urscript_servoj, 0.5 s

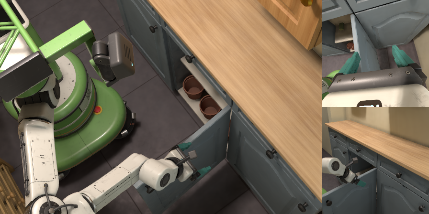R joints 29 95 -125 128 54 -18 -154, 688 302 353, -6 68 -73, 100 3 -6, 94. Torso joints 269. Camera 1064 76 1793, -38 15 -91, 56 82 -10
servoj([0.5062, 1.6535, -2.1763, 2.2344, 0.9410, -0.3104, -2.6805])
rq_move(0)
set_torso([0.269])

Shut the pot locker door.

servoj([0.4269, 1.5388, -2.2390, 2.0878, 0.8996, -0.2994, -2.7007])
